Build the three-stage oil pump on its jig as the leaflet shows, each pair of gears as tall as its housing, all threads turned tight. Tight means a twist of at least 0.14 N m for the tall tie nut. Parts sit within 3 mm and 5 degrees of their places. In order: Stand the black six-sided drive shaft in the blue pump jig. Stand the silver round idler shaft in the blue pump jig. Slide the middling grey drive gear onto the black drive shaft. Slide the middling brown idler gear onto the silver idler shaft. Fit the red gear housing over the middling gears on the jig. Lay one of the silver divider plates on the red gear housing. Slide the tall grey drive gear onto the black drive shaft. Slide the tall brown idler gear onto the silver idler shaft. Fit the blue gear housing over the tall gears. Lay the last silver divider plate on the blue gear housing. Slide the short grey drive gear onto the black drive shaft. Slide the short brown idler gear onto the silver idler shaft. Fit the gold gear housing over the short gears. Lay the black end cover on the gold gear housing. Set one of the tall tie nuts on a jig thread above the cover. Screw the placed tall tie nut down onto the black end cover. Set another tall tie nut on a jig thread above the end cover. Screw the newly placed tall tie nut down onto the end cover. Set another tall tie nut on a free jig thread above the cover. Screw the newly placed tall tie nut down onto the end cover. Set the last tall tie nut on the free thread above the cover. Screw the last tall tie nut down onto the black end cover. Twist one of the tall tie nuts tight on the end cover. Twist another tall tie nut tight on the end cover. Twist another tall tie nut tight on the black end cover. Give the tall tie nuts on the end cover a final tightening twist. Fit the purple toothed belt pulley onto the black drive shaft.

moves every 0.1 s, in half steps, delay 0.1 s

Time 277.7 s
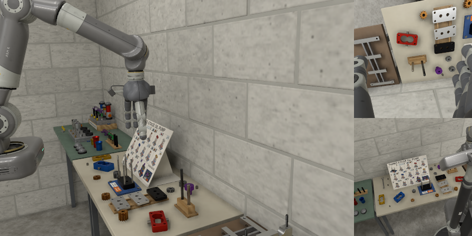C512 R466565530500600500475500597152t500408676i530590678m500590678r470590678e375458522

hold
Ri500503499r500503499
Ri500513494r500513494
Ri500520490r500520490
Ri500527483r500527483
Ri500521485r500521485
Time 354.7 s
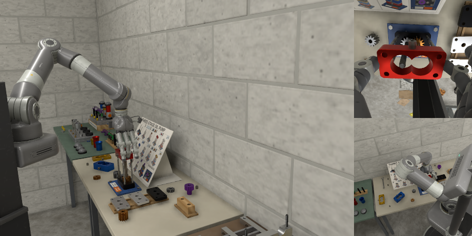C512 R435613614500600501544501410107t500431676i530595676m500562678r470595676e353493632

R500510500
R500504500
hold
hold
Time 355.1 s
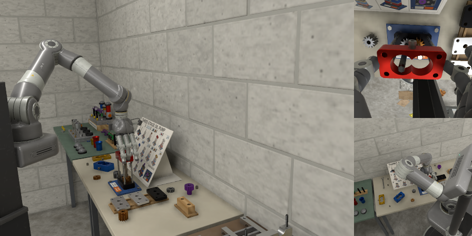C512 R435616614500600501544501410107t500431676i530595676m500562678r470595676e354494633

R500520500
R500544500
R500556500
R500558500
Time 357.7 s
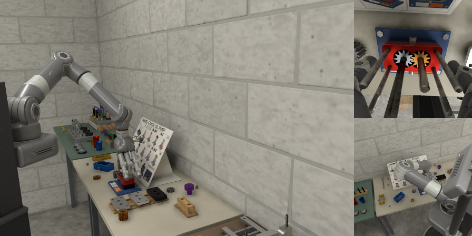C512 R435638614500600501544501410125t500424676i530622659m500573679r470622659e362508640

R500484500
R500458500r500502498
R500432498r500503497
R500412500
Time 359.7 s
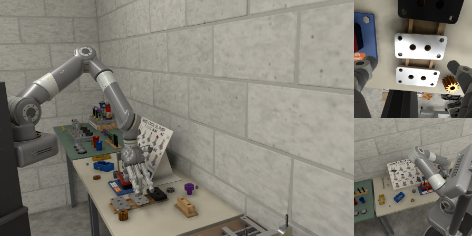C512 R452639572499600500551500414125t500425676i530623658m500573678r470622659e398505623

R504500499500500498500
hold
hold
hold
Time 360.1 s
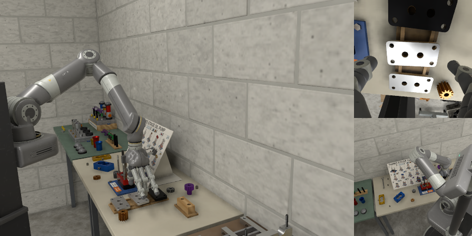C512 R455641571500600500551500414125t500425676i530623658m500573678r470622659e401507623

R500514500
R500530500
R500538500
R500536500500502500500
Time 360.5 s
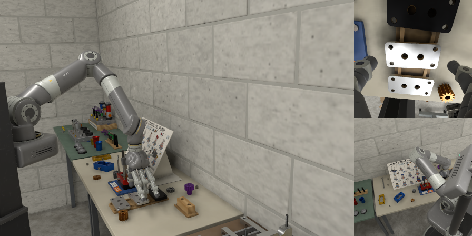C512 R455644571500600500551500414125t500425676i530623658m500573678r470622659e402510623

R500532500
R500526500
R498514500
hold
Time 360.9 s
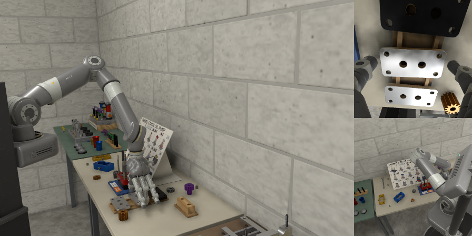C512 R455651571500600500550500414125t500425676i530623658m500573678r470622659e405515624

hold
R500500500t500504500m500497500r500503498
Rt500512500m500489500
hold
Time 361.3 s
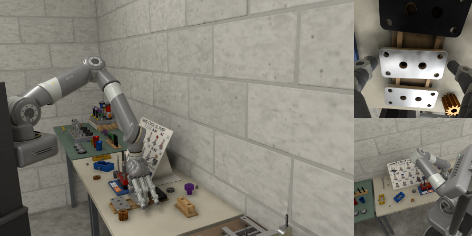C512 R455652571500600500550500414124t500425676i530623658m500573678r470623659e406515624

Rm500490500
Rt500498500m500495500
Rt500507501i500498502m500479500r500495505
Rt500518501i500494505m500466498r500493506
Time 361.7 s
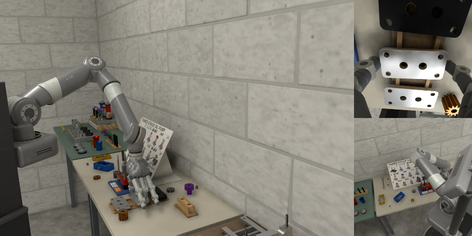C512 R455652571500600500550500414111t500432676i530623658m500566678r470624657e406515624

Rt500524501i500491507m500464497r500493506
Rt500529499i500491507m500461495r500492506
Rt500529499i500492506r500492506
Rt500527499i500492505m500462495r500492506
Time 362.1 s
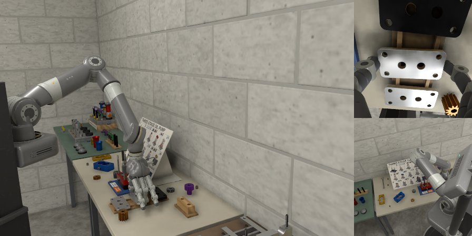C512 R455652571500600500550500414107t500431676i530615665m500562678r470617664e406515624

Rt500525500i500492505m500463496r500492505
Rt500524500i500493504m500464497r500492505
R498496500t500523500i500493504m500466497r500493504
R491476504t500522500i500494503r500493504
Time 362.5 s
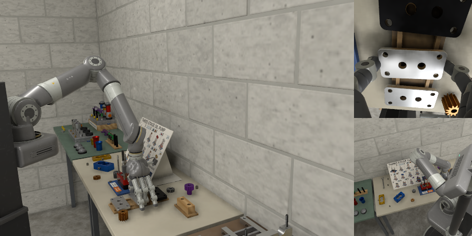C512 R455652571500600500550500414107t500432676i530606671m500562678r470606671e406515624

R479454509i500495503m500467497
R465436516i500496502m500468497r500496502
R455428519500502500500t500521500i500496502r500497501e433442512
R450426522t500521500i500498501m500467497
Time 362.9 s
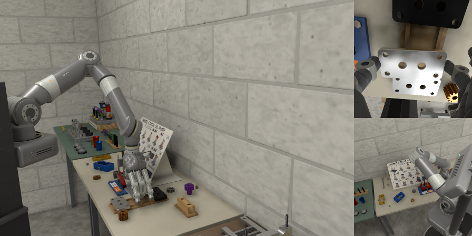C512 R451643573500600500550500413107t500432676i530599675m500563678r470600674e398507624

R446424523500502502500t500526500i500498500m500461496r500498501
R444424523t500527500m500459496r500497501
R446424523499502502500i500498500
R446426525m500459495
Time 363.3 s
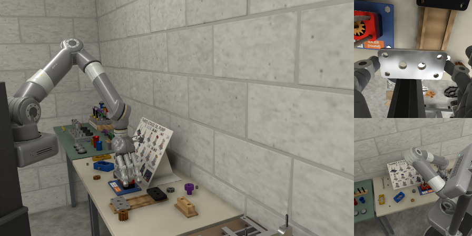C512 R439626578501600500549500413107t500432676i530596676m500563678r470597676e380492625

R449430528500502502500e403458488
R462440540500502502500
R477454553500502502500
R498474568499502502500
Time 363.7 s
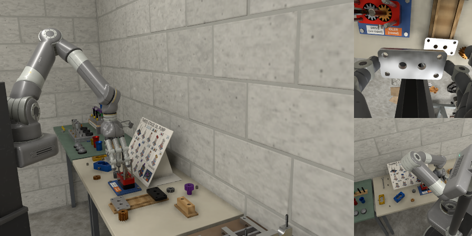C512 R428610585500600500547500412107t500432676i530594676m500563678r470595676e358482622

R512488579498502500500
R519496580500502500500
R516500570502502501500
R510500541
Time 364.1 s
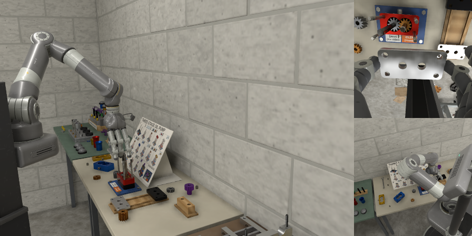C512 R429607602500600499546499411107t500432676i530594676m500563678r470595676e349486626

hold
R500500500
hold
R502500501
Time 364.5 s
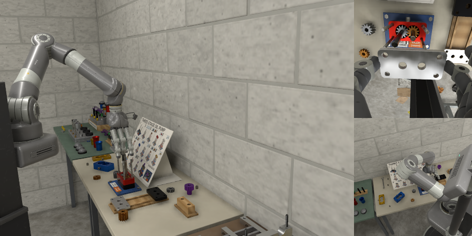C512 R431607607500600500545500411107t500432676i530594676m500563678r470595676e348487628

R509502512
R516504525500502500500
R519508528
R519510526
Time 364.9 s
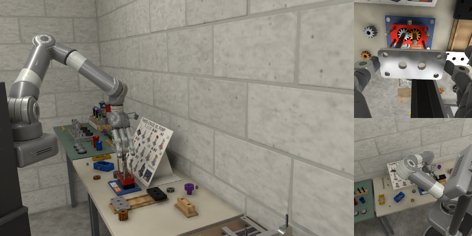C512 R432607610500600500545501410107t500432676i530594676m500563678r470595676e349489629

R512510516
R506512507
R503512503
R500510502
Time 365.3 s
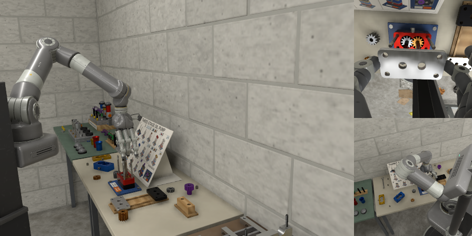C512 R435610614499600500544500410107t500432676i530594676m500563678r470595676e352492631

R500504500500500498500
hold
hold
hold
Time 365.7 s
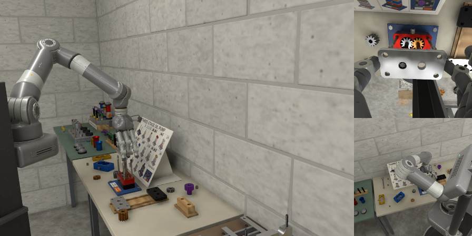C512 R435612614500600500544500410107t500432676i530594676m500563678r470595676e352493632

R500514500
R500528500
R500530500
R500526500
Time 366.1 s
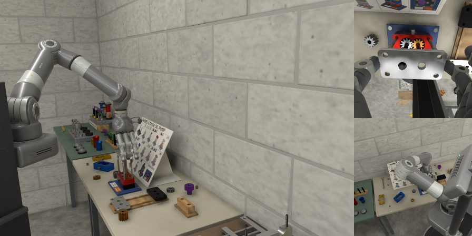C512 R435614614500600500544500410107t500432676i530594676m500563678r470595676e353494633

R500522498e507518513
R500520500
R500520500
R500524500
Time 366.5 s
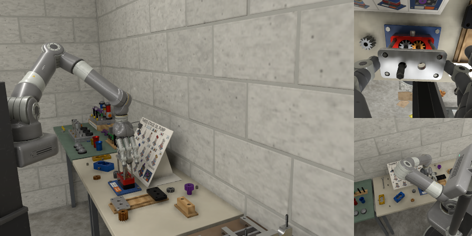C512 R435620614500600500544500410107t500432676i530594676m500563678r470595676e355498636

R500532500
R500540500
R502550500
R500554500
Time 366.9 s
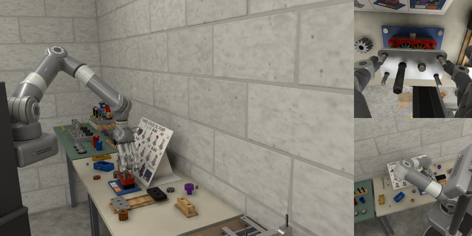C512 R435628614500600500544500410107t500432676i530594676m500563678r470595676e358502638

R500544500
R500530500
R500514500
hold
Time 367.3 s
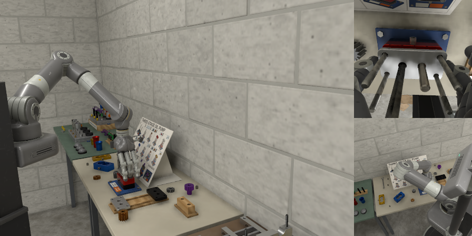C512 R435638614500600500544500410107t500432676i530594676m500562678r470595676e362508641

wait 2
Rt500514501m500479500
R500500500t500499500m500500501
Rt500498500m500501500
Rt500498500m500502500
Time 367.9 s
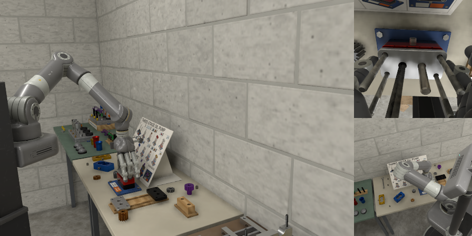C512 R435638614500600500544500410110t500431676i530594676m500564678r470595676e362509641

Rt500497501m500502500
Ri500504498m500504500r500504498
Rt500497500i500517491m500507500r500515492
Rt500499500i500520489r500520489
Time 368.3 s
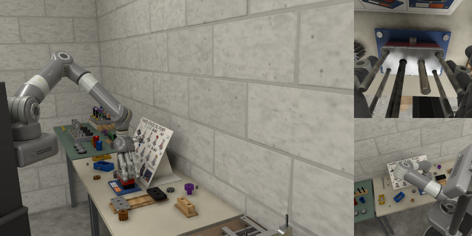C512 R435638614500600500544500410117t500427677i530597675m500568678r470597675e362509641

Rt500500499i500516490r500519488
Rt500499500i500513491r500515489
Ri500510492r500510492
Rt500499500i500508494
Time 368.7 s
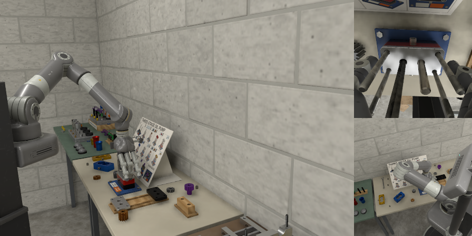C512 R435638614500600500544500410123t500426676i530619662m500572678r470620661e362509641

R500496500t500500499r500503497
R500476500500496500500
R500454500500490500500t500503500m500497500
R501438498500482502500t500505500m500496500r500501499e483458479
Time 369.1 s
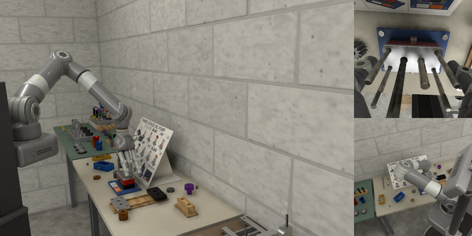C512 R435635614500600500546500411123t500426676i530625657m500572678r470624657e361507640

R502430500499476502500t500509500m500492500e480452474
R500424500499470502500t500510500m500489500e480442466
R500422500499466502500t500508500m500489500
R500422500499464502500t500506500m500488500
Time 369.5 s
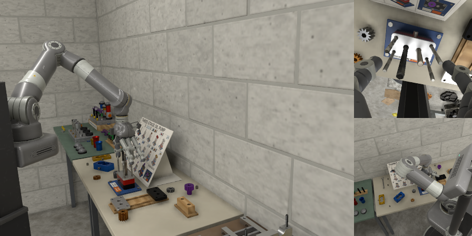C512 R435618614500600500563500423104t500435676i530625657m500562678r470624657e357495634

R502422500499464502500t500505500m500488500
R500422500498466500500t500506500m500488500
R500422500498466500500t500508500m500488500
R500424502499464502500t500509500m500489500
